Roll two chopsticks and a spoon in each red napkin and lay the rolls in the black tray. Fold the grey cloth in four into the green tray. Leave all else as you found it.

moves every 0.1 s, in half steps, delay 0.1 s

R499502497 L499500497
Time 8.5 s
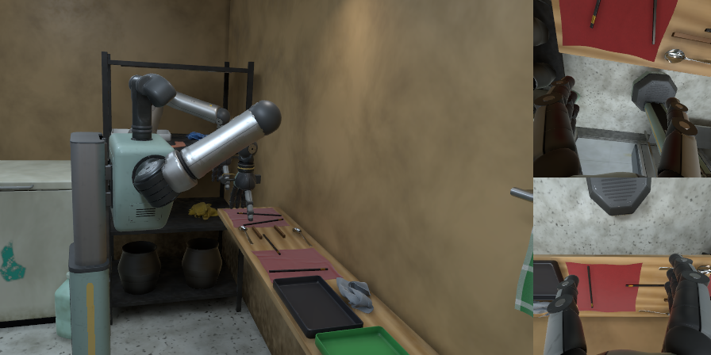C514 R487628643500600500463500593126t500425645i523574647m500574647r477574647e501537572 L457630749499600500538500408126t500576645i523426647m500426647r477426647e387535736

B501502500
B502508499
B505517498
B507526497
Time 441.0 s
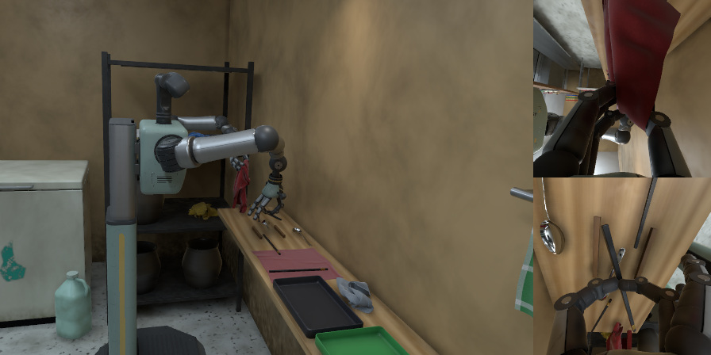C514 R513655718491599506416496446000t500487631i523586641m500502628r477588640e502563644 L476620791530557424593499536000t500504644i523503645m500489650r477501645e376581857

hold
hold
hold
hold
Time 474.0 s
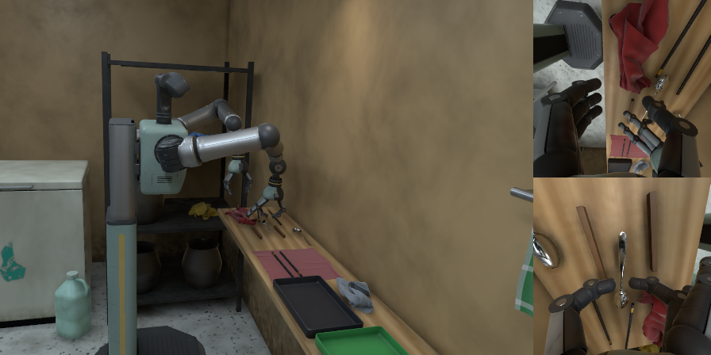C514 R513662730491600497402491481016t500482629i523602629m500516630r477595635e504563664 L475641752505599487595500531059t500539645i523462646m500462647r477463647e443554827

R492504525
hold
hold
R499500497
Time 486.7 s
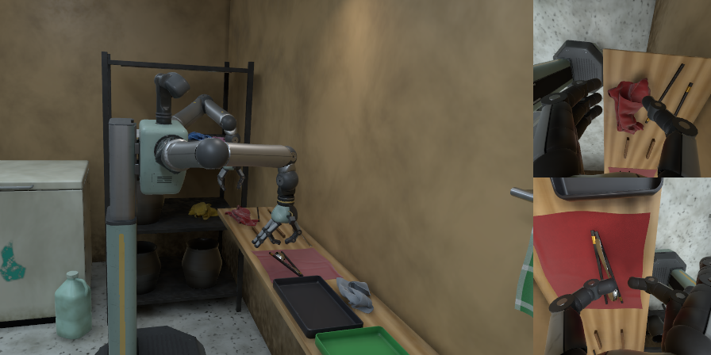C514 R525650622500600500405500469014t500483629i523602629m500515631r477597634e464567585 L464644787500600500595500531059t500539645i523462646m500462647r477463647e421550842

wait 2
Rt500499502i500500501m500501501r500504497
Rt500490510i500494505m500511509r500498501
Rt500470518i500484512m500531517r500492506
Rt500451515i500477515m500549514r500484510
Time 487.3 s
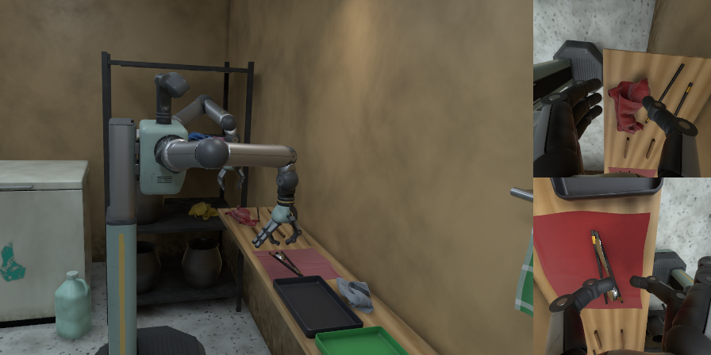C514 R525650622500600500405500469026t500478635i523599632m500522637r477595636e464567585 L464644787500600500595500531059t500539645i523462646m500462647r477463647e421550842

Rt500454507i500478512m500545505r500482509
Rt500470500m500528499
Rt500483497m500513498r500493502
hold
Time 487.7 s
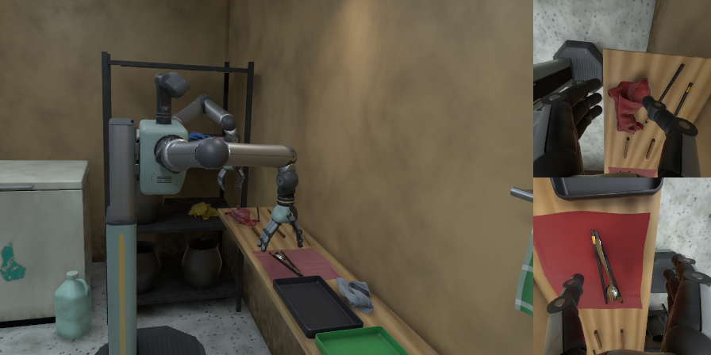C514 R525650622500600500405500469124t500430647i523576646m500571647r477575647e464567585 L464644787500600500595500531059t500539645i523462646m500462647r477463647e421550842

hold
hold
R496500503
B500499500
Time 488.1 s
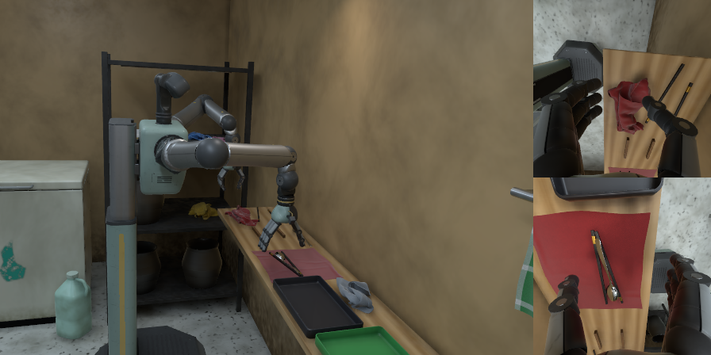C514 R524650623500600500405500469126t500424645i523575646m500574647r477574647e464567585 L464644787500600500595500531059t500539645i523462646m500462647r477463647e421550842

hold
R498502504 B500498500
R497502505 B500497500
R496500505 B500497500
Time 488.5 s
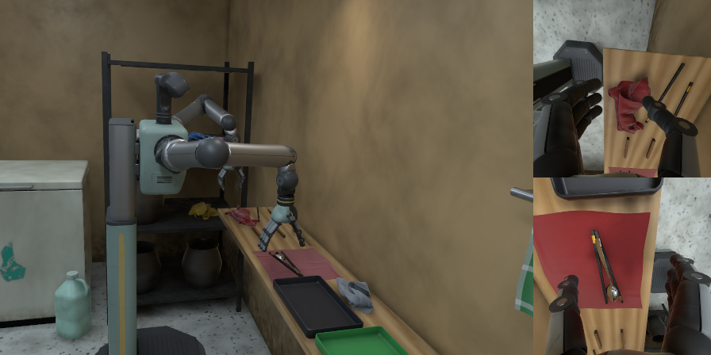C514 R525650623500600500405500469126t500424645i523575646m500574647r477574647e464567585 L464644786500600500595500531059t500539645i523462646m500462647r477463647e421550841

R496502505 B500497500
R496502509 B500496500
R496500509 B500496500
R494500508 B500496500
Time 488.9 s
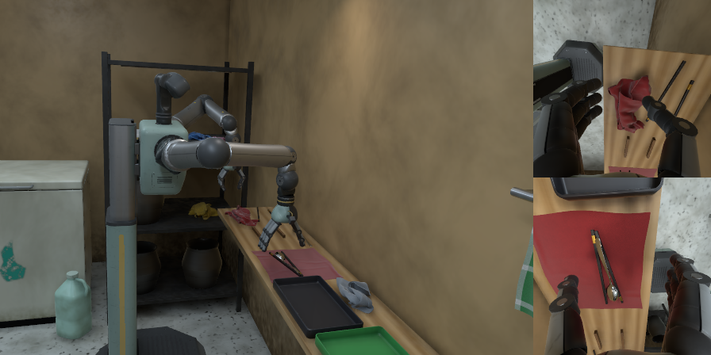C514 R525650623500600500405500469126t500424645i523575646m500574647r477574647e465567583 L465644785500600500595500531059t500539645i523462646m500462647r477463647e421550840

R493500510 B500495500
R495502511 B500494500
R495502511 B500494500
R495500511 B500494500
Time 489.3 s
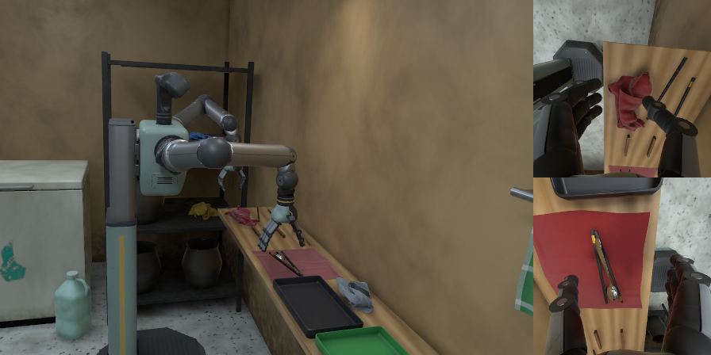C514 R524650623500600500405500469126t500424645i523575646m500574647r477574647e466566582 L465644783500600500595500531059t500539645i523462646m500462647r477463647e422550838

R493500514 B500493500
R493500514 B500492500
R493500514 B500492500
R493502514 B500492500
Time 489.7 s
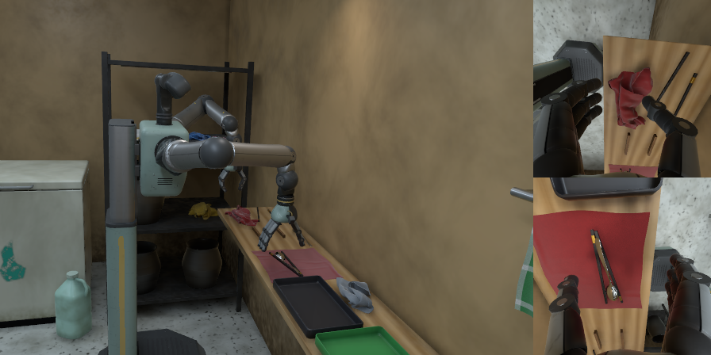C514 R524650623500600500405500469126t500424645i523575646m500574647r477574647e467566580 L466644780500600500595500531059t500539645i523462646m500462647r477463647e423550835

R492502516 B500491500
R491500518 B500491500
R492500516 B500491500
R494500517 B500490500
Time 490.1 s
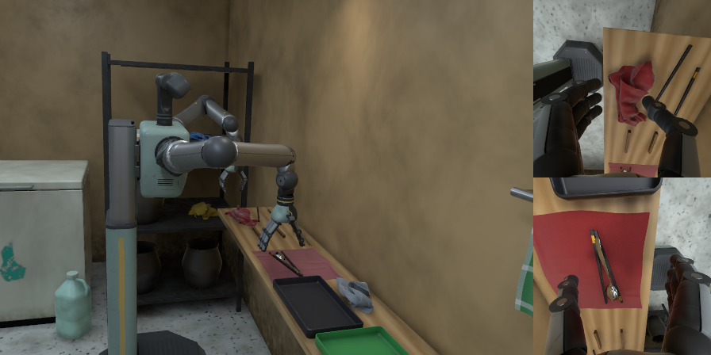C514 R524650622500600500405500469126t500424645i523575646m500574647r477574647e470565576 L468644776500600500595500531059t500539645i523462646m500462647r477463647e424550831

R492500521 B500489501
R492502521 B501490501
R491502520 B501490500
R490500522 B500489500
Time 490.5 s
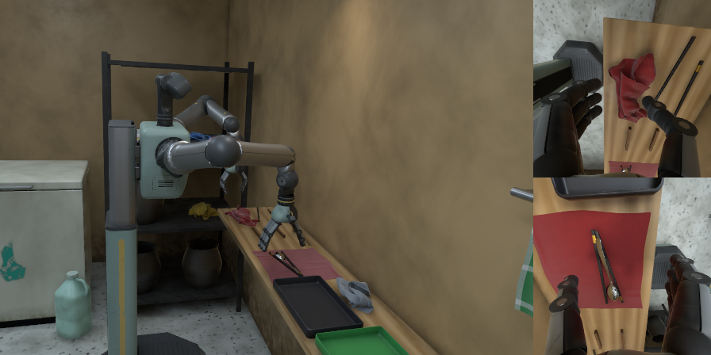C514 R525650623500600500405500469126t500424645i523575646m500574647r477574647e473564574 L469644772500600500595500531059t500539645i523462646m500462647r477463647e425550827

R490500522e506486510 B500488500
R490500522e508486511 B500487500
R492502523e510490511 B500487500
R491502524e510490511 B500487500
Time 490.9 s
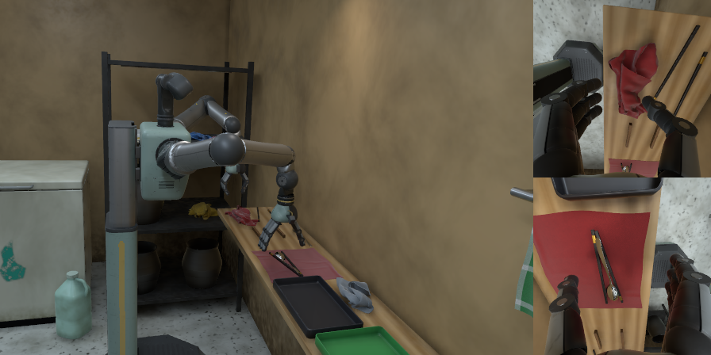C514 R525650623500600500405500469126t500424645i523575646m500574647r477574647e476561571 L471644767500600500595500531059t500539645i523462646m500462647r477463647e427550822

R491500524e508490511 B500487500
R490500526e510490511 B500487500
R488500525e510490511 B500487500
R490500526e510490511 B500486500
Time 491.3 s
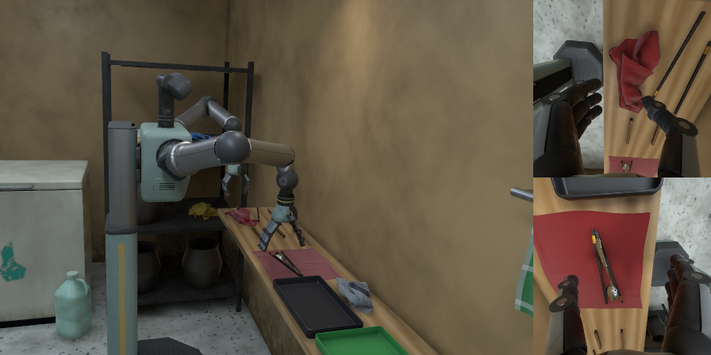C514 R525650623500600500405500468126t500424645i523575646m500574647r477574647e481559568 L473644761500600500595500531059t500539645i523462646m500462647r477463647e429550816

R490502526e511490514 B500485500
R490502526 B500485500
R490502526 B500485500
R488500530 B500485500
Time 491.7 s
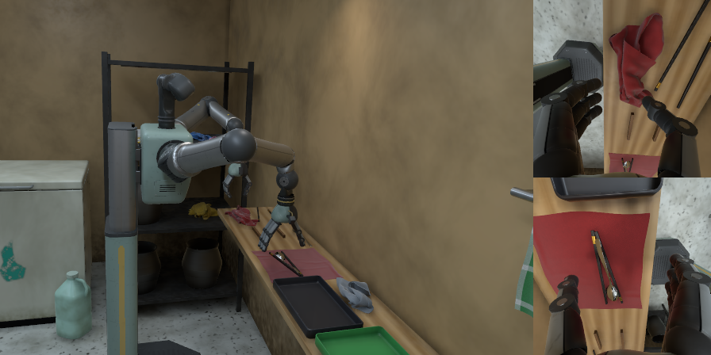C514 R525650623500600500405500469126t500424645i523575646m500574647r477574647e484557565 L474644755500600500595500531059t500539645i523462646m500462647r477463647e430550811

R489500528 B500485500
R489500528 B500485500
R489502528 B501484501
R488502530 B501484501
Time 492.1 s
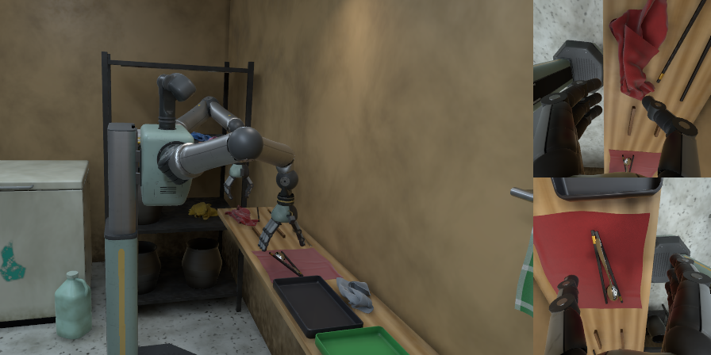C514 R525650623500600500405500468126t500424645i523575646m500574647r477574647e491555562 L476644748500600500595500531059t500539645i523462646m500462647r477463647e433550803

R490500531 B500484500
R488500530 B500484500
R485500531e513486524 B500483500
R488502530e513484524 B500483500
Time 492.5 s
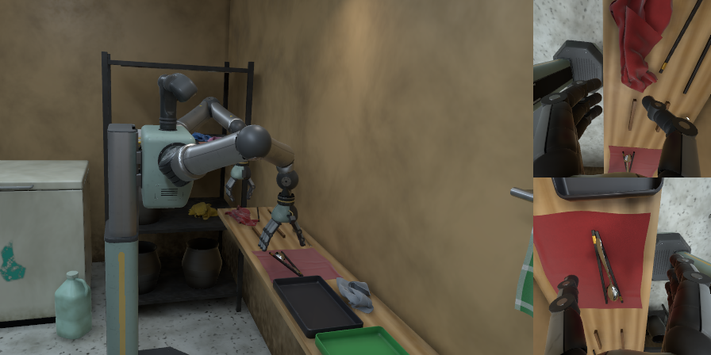C514 R525650623500600500405500468126t500424645i523575646m500574647r477574647e496552560 L479644741500600500595500531059t500539645i523462646m500462647r477463647e435550796

R490502531 B500483500
R487502532 B500483500
R485500533 B500483500
R487500532 B500483500
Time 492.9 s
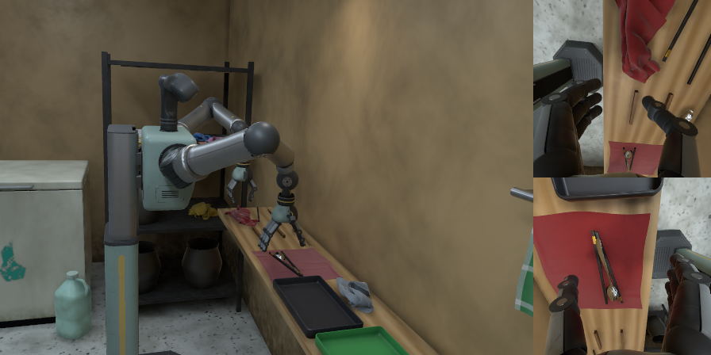C514 R525650623500600500405500468126t500424645i523575646m500574647r477574647e502550559 L481644734500600500595500531059t500539645i523462646m500462647r477463647e437550789

R489500532 B500483500
R487502532 B500483500
R487502532 B500482500
R487500532 B501482500
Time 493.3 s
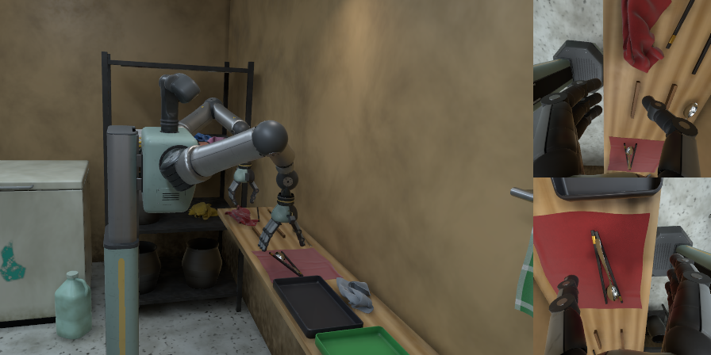C514 R525650623500600500405500468126t500424645i523575646m500574647r477574647e507549557 L483644727500600500595500531059t500539645i523462646m500462647r477463647e440550781

R488500530e509488528 B501483501
R487502532e510488531 B500483501
R486502533e510492529 B500482500
R486500533e511494532 B500482500
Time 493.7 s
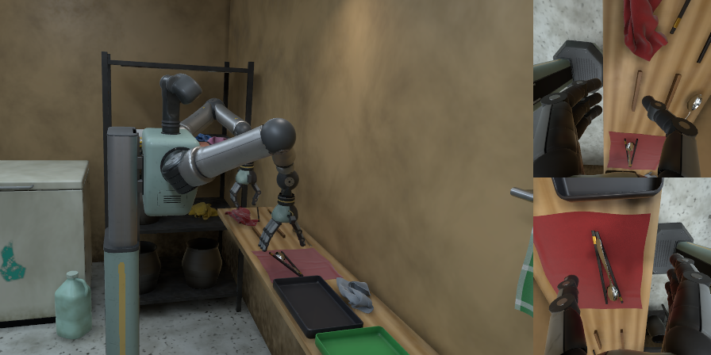C514 R525650623500600500405500468126t500424645i523575646m500574647r477574647e512547557 L486644720500600500595500531059t500539645i523462646m500462647r477463647e442550774

R490502531e510494531 B500482500
R489502532 B500482500
R487500532 B500483500
R489500532 B500483500
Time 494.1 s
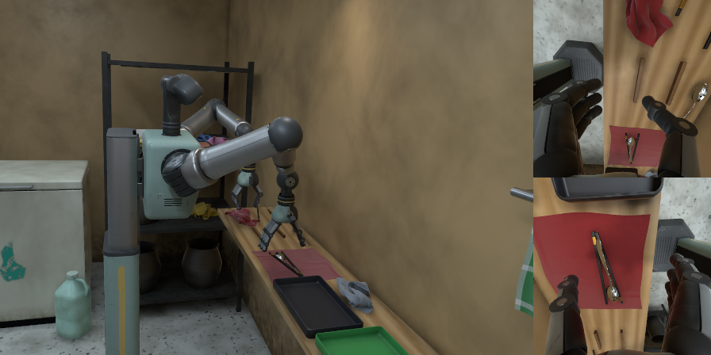C514 R525650623500600500405500468126t500424645i523575646m500574647r477574647e516546557 L488644713500600500595500531059t500539645i523462646m500462647r477463647e444551769

R489502532 B500483500
R487502532 B500483500
R487500532 B500482500
R488500530 B501483500
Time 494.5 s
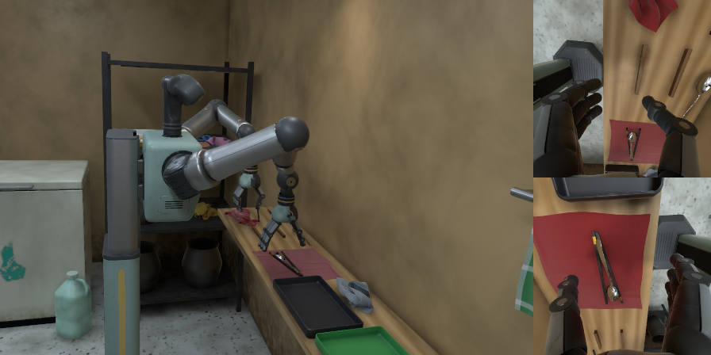C514 R525650623500600500405500468126t500424645i523575646m500574647r477574647e520545556 L490644706500600500595500531059t500539645i523462646m500462647r477463647e446550761

R488502530 B501483500
R487502532 B500483500
R487502532e502492534 B500483501
R489500528 B500484501
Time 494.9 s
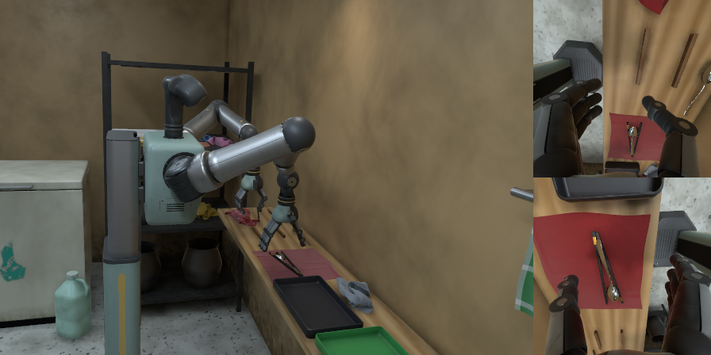C514 R525650623500600500405500468126t500424645i523575646m500574647r477574647e524545556 L493644699500600500595500531059t500539645i523462646m500462647r477463647e448550754

R488500530 B500483500
R488502530 B500483500
R491502529 B500484500
R491502529 B500484500
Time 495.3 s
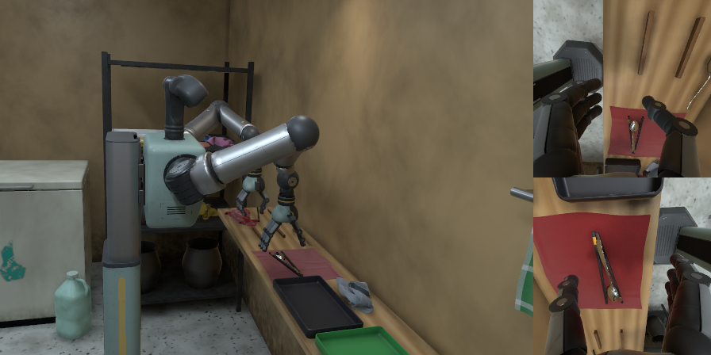C514 R525650623500600500405500468126t500424645i523575646m500574647r477574647e527544556 L495644692500600500595500531059t500539645i523462646m500462647r477463647e450550747

R489500528 B500485500
R489500528 B500485500
R490502526 B500485500
R488502525 B500485500
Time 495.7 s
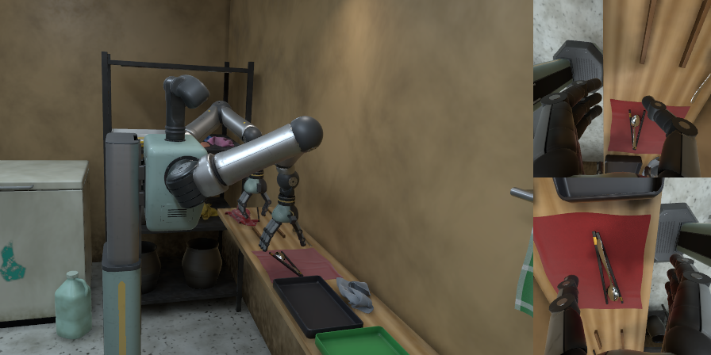C514 R525650623500600500405500468126t500424645i523575646m500574647r477574647e530545556 L497644685500600500595500531059t500539645i523462646m500462647r477463647e452550741

R488502525 B500485500
R490500526 B500486500
R491500524 B501486500
R491502524 B501486500
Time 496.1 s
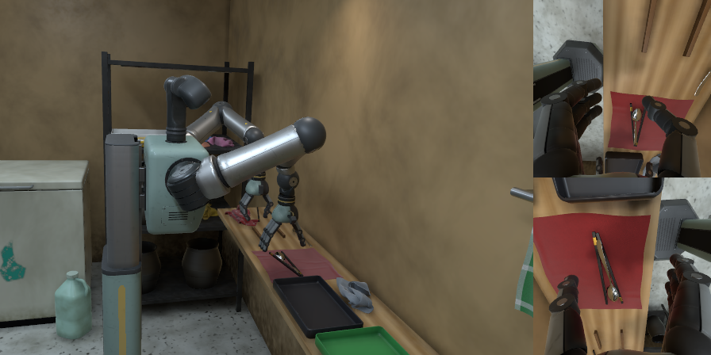C514 R525650623500600500405500468126t500424645i523575646m500574647r477574647e532545556 L499644678500600500595500531059t500539645i523462646m500462647r477463647e455550733

R491502524e496496527 B500487501
R491502524e494494526 B500487500
R489500524 B500487500
R492500523 B500487500
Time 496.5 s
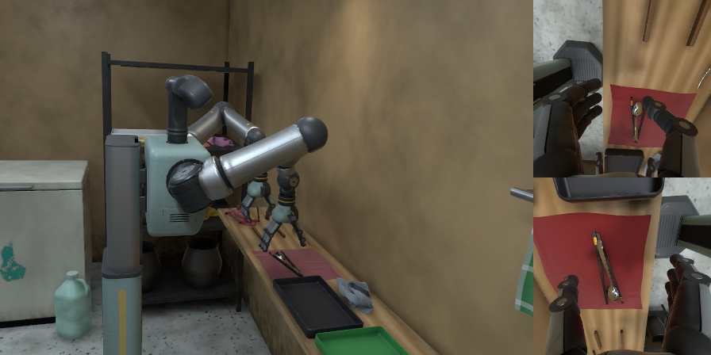C514 R525650623500600500405500468126t500424645i523575646m500574647r477574647e533545556 L500644674500600500595500531059t500539645i523462646m500462647r477463647e456550729

R492502521 B500488500
R491502520 B500488500
R491500520 B500489500
R491500518 B500489500
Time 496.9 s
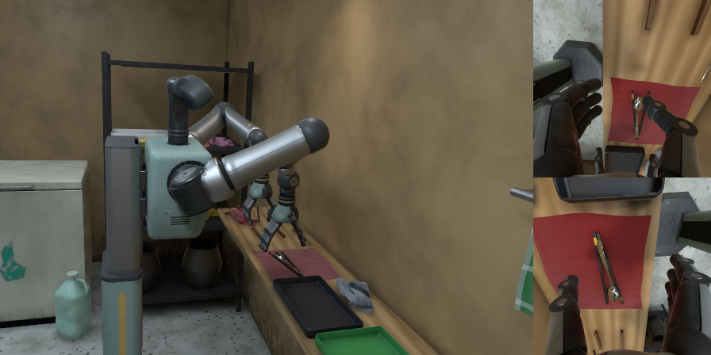C514 R525650623500600500405500468126t500424645i523575646m500574647r477574647e534545556 L502644668500600500595500532059t500539645i523462646m500462647r477463647e458550722

R491502518 B500489500
R493502519 B500490501
R492502516 B500490500
R491502518 B500490500
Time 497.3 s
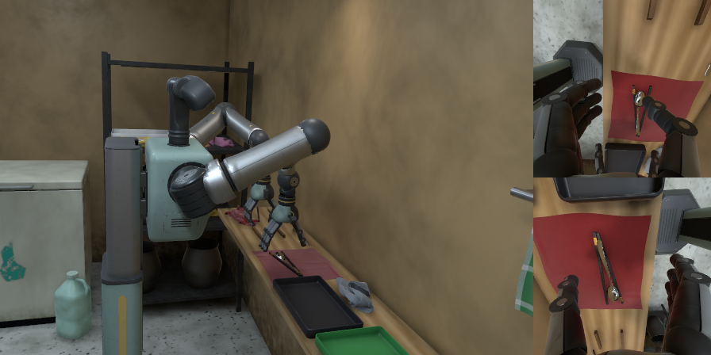C514 R525650623500600500405500468126t500424645i523575646m500574647r477574647e535546556 L504644664500600500595500532059t500539645i523462646m500462647r477463647e460550718

R493500514 B500491500
R494500513 B500492500
R493502514 B500492500
R493502514 B500492500
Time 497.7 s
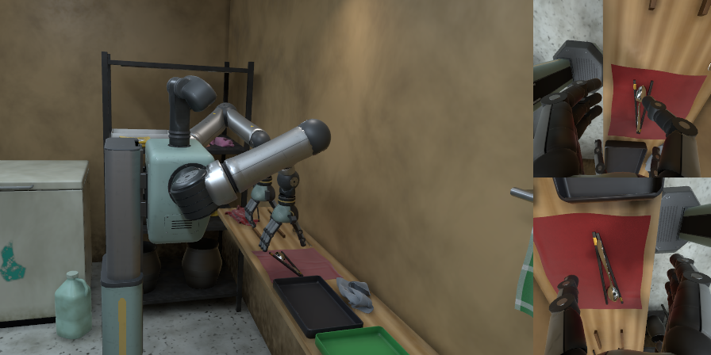C514 R525650623500600500405500468126t500424645i523575646m500574647r477574647e535546556 L505644660500600500595500532059t500539645i523462646m500462647r477463647e461550715

R495500511 B500492500
R496500509 B500493500
R495502511 B500494500
R495502511 B500494500
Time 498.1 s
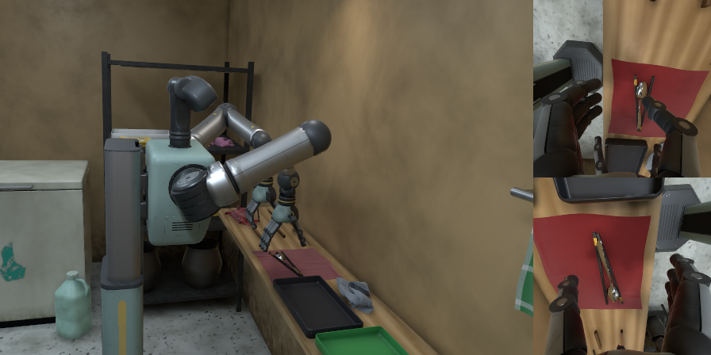C514 R525650623500600500405500468126t500424645i523575646m500574647r477574647e535547555 L506644657500600500595500532059t500539645i523462646m500462647r477463647e462550711

R496502509 B500494500
R495500506 B501495500
R495500506 B501495500
R497500507 B500496500
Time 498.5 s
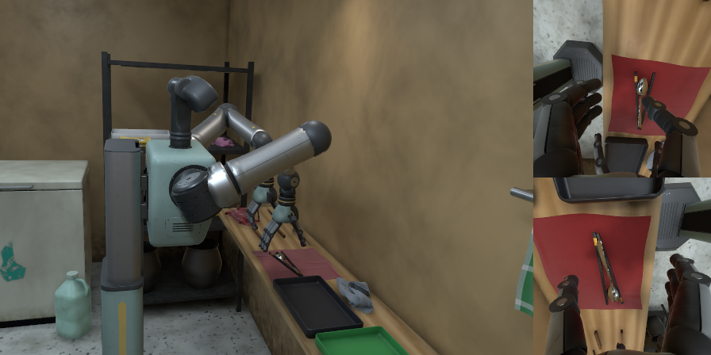C514 R525650623500600500405500468126t500424645i523575646m500574647r477574647e536547555 L507644655500600500595500532059t500539645i523462646m500462647r477463647e463550709

R497502505 B500496500
R496502505 B500497500
R496502505 B500497501
B500498500
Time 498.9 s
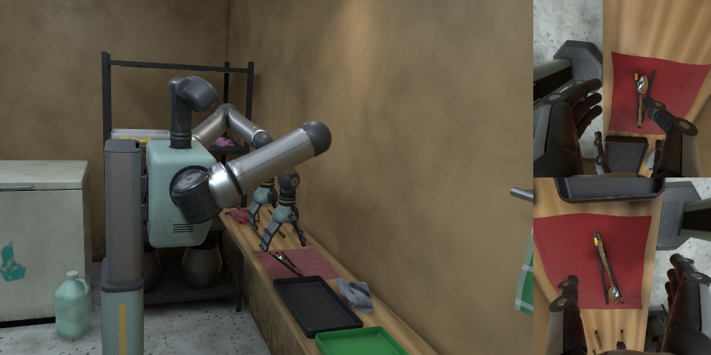C514 R525650623500600500405500468126t500424645i523575646m500574647r477574647e536547555 L507644653500600500595500532059t500539645i523462646m500462647r477463647e463550708

R497500501 B500498500
R497500501
B500499500
hold
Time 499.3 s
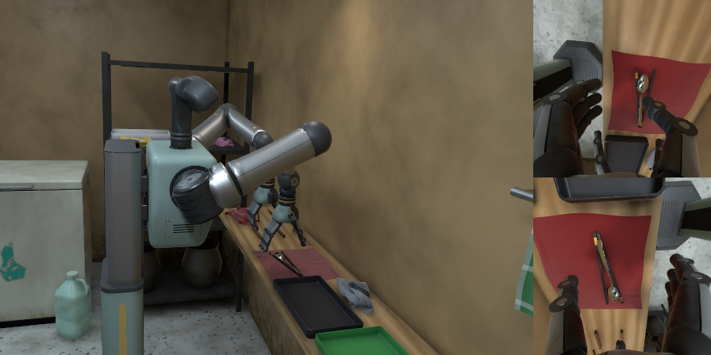C514 R525650623500600500405500468126t500424645i523575646m500574647r477574647e535547555 L507644653500600500595500532059t500539645i523462646m500462647r477463647e463550707

hold
R498502495t500501500i500498501m500499500r500499500 L498502499t500499500i500501500m500501500r500501500
Rt500504500i500495501m500495500r500496500 L497504501t500497500
R497502492t500505500i500494501r500495500 L495504502t500493499i500503500m500503500r500503500
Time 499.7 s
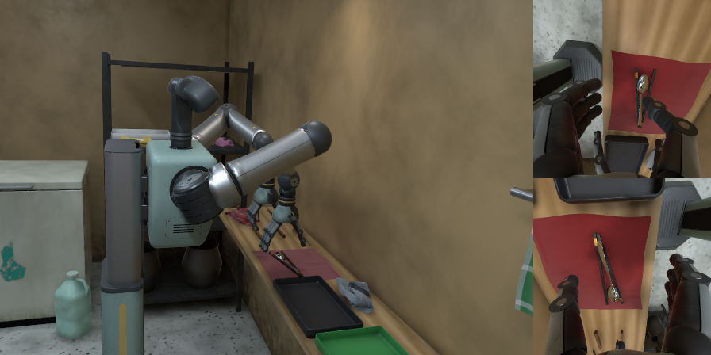C514 R525650622500600500405500468126t500426646i523573647m500572647r477572647e536547555 L507644653500600500595500532058t500538645i523462646m500463647r477463647e463551707

R496502489i500496500m500496500 L495504502t500498500r500502500
R496502489500502500500t500503499i500497499m500496499r500496499 L496506503t500497500r500502500
R496500489t500503499i500497499r500496499 L496506503t500501500
R496502489t500503500i500496500m500496500r500496500 L495506502i500502500m500502500r500502500
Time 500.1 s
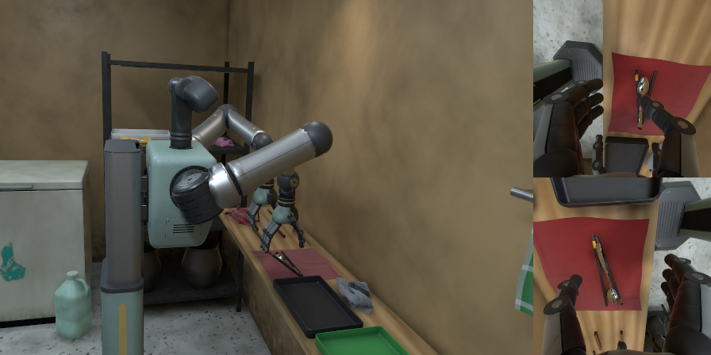C514 R524650621500600500405500468118t500430645i523567647m500566647r477567647e536547553 L507645654500600500595500532053t500535645i523465646m500465647r477465647e462551708

R496502489t500503500i500495500m500495500r500495500 L495506502500502500500t500499500
R497502488t500503500i500495500m500495500r500495500 L495506502t500498500i500501500m500501500r500501500
R497502488t500505500i500495500m500495500r500495500 L496508505t500494499i500502500m500502500r500502500
R497502488500502500500t500507500i500495500m500495500r500495500 L496508505t500498500i500502500m500502500r500502500
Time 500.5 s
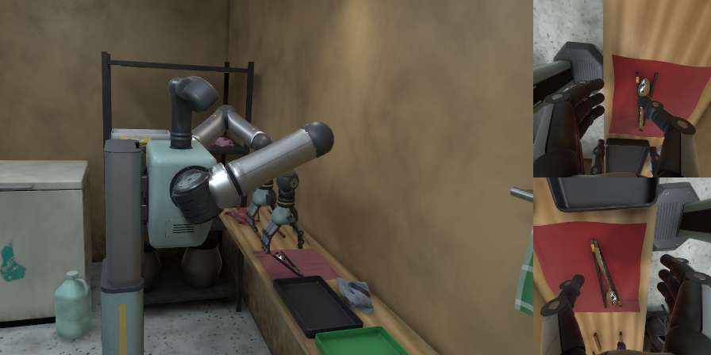C514 R524650618500600500405500469108t500435645i523560647m500560647r477560647e537547551 L506647655500600500595500531050t500534645i523466646m500466647r477466647e461553709

R496502489t500504500i500495500m500495500r500495500 L496508503t500497500i500502500m500502500r500502500
R496502489t500506500i500495500m500495500r500495500 L495508502t500500501
R496502489t500508499i500495500m500495500r500495500 L495508502t500499500
R496504489t500508499i500495500m500495500r500495500 L495508502t500495499i500503499m500503499r500503499
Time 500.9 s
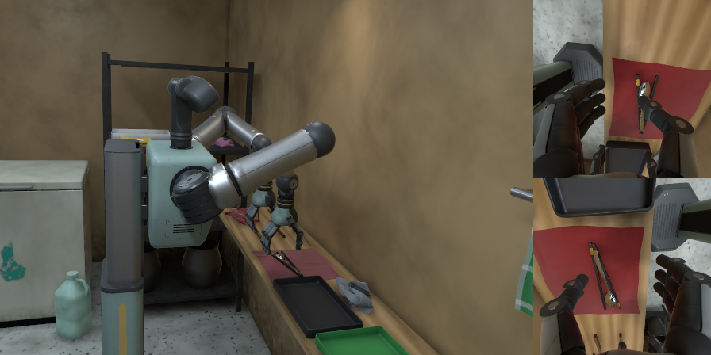C514 R524651617500600500405500469097t500441645i523555647m500555647r477555646e537547550 L505648656500600500595500531046t500532645i523468647m500468647r477468647e461553710

R494506488t500508500i500495500m500495500r500495500 L496510500t500499500i500503500m500503500r500503500
R495506487t500503500i500495500m500495500r500495500 L496512500t500497500i500501500m500502500r500502500
R495508487t500502500i500495500m500495500r500495500 L496512500t500501500
R493510486i500495500m500495500r500495500 L496512500t500501500i500501500
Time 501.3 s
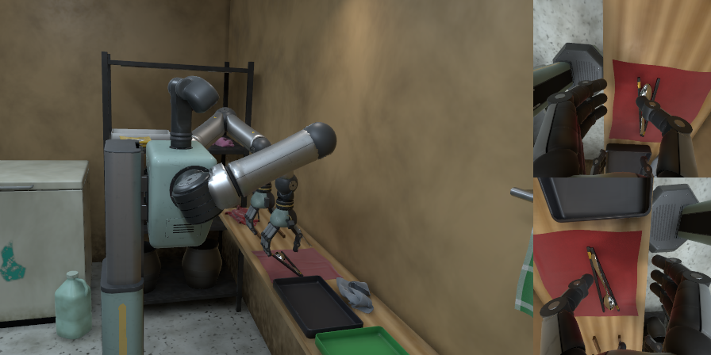C514 R523652614500600500405500469083t500448645i523549647m500549647r477549646e538548548 L504650657500600500595500531041t500529645i523470646m500470647r477470646e461555711

R493510486t500504500i500495500m500495500r500495500 L496514503t500501500m500501500r500501500
R493512486i500495500m500495500r500495500 L496516503
R493514486t500505500i500495500m500495500r500495500 L495518502m500501500r500501500
R493514486i500495500m500495500r500495500 L496518500t500498500
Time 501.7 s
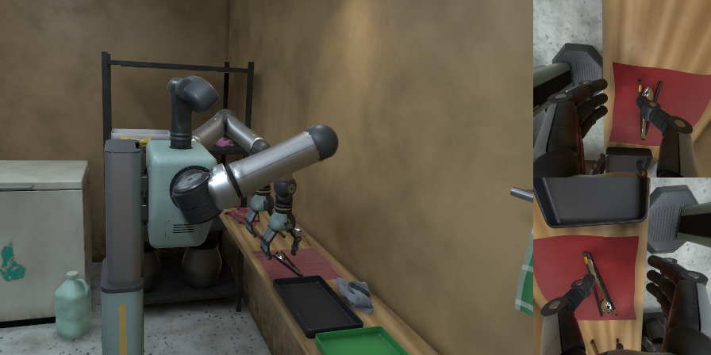C514 R522654611500600500405500469074t500451645i523543647m500543646r477543646e539549547 L504654658500600500595500531041t500530645i523471646m500471646r477471646e461557711

R494516488t500505500i500495500m500495500r500495500 L496518500t500495499i500502500m500502500r500502500
R493516488t500507500i500495500m500495500r500495500 L496518500t500501500i500499500m500500501r500499500
R493518486t500510500i500495500m500495500r500495500 L496518500t500497500i500502500m500502500r500502500
R495518487t500505500i500495500m500495500r500495500 L496520500t500501501m500501500r500501500
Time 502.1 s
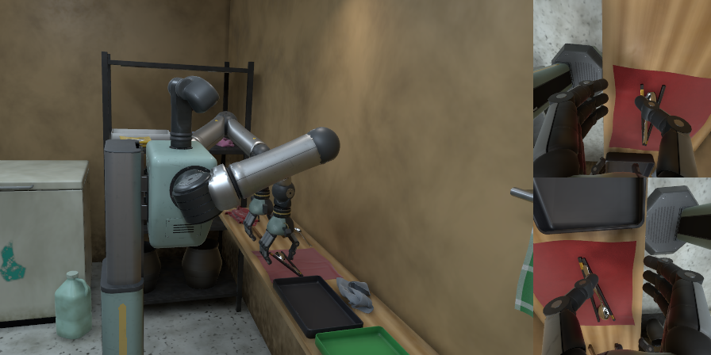C514 R520658609500600500405500469061t500458645i523537647m500537647r477537646e540551546 L503658658500600500595500531039t500528644i523471646m500472647r477472646e461559712

R494518488t500505500i500495500m500495500r500495500 L496520500i500501500
R494518490t500505500i500495500m500495500r500495500 L497520501i500501500m500501500r500501500
R495518491t500505500i500495500m500495500r500495500 L496520500t500499500r500501500e502502501
R495518491t500505500i500495500m500495500r500495500 L496520500t500497499m500502499
